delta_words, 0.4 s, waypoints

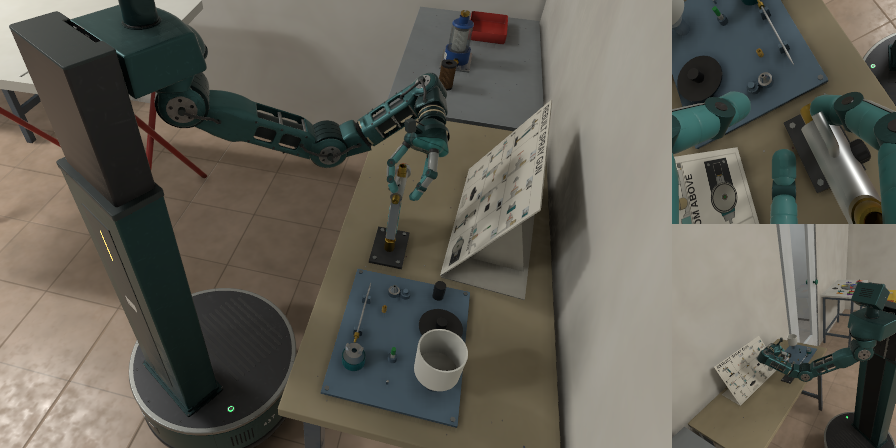R 172 741 854, -34 70 -63, -37 51 78, 45, tips 0 -35 153, 25 15 153, -25 14 153. Base. Camera 1735, 1 70 71, 100 -2 0

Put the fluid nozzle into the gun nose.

R left 10 down 19 near 53 tipaway 13 cw 3 tipright 9 close 9t500508499i497498499m505498499
